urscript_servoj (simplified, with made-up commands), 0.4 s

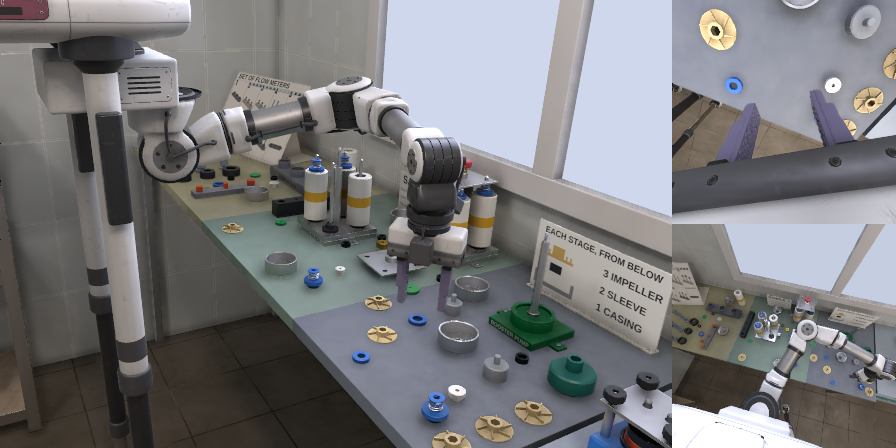R joints 10 104 92 98 78 87 34, 509 -448 139, 2 2 -100, 62 -78 0, 53. Torso joints 664. Base. Camera -38 -1109 588, 47 80 -36, 87 -49 4
servoj([0.1805, 1.8111, 1.6089, 1.7043, 1.3548, 1.5243, 0.5945])
rq_move(132)
set_torso([0.664])
set_base([0.000, 0.000, 0.0000])

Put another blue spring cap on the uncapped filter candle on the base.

servoj([0.4331, 1.7279, 1.6847, 1.4500, 1.4067, 1.4789, 0.5795])
set_base([0.000, 0.000, 0.0001])
